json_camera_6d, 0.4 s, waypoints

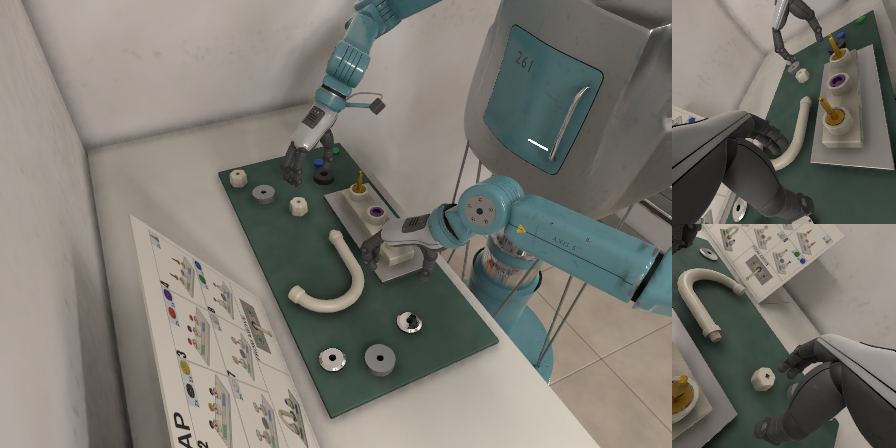R -51 -106 956, -4 71 70, -73 46 -50, 67, tips 15 7 124, 24 88 126, 6 89 125. L 106 74 781, -3 71 70, 93 28 -25, 70, tips 15 -6 124, 24 -92 125, 6 -90 125. Base. Camera 1480, 3 -71 -70
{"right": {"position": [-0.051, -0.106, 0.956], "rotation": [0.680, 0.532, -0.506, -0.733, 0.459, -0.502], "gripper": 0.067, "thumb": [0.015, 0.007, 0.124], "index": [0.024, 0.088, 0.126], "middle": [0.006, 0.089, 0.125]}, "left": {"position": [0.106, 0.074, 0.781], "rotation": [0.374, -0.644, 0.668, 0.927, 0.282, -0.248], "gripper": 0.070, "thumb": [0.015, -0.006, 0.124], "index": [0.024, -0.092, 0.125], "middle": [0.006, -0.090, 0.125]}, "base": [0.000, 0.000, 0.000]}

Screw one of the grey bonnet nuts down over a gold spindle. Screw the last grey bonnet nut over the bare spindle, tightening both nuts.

{"right": {"position": [-0.103, -0.098, 0.967], "rotation": [0.665, 0.543, -0.512, -0.746, 0.447, -0.494], "gripper": 0.056, "thumb": [0.015, 0.012, 0.124], "index": [0.024, 0.084, 0.126], "middle": [0.006, 0.085, 0.125]}, "left": {"position": [0.093, 0.116, 0.753], "rotation": [0.087, -0.698, 0.711, 0.996, 0.084, -0.039], "gripper": 0.059, "thumb": [0.015, -0.010, 0.125], "index": [0.024, -0.086, 0.126], "middle": [0.006, -0.084, 0.125]}, "base": [-0.001, 0.000, 0.000]}
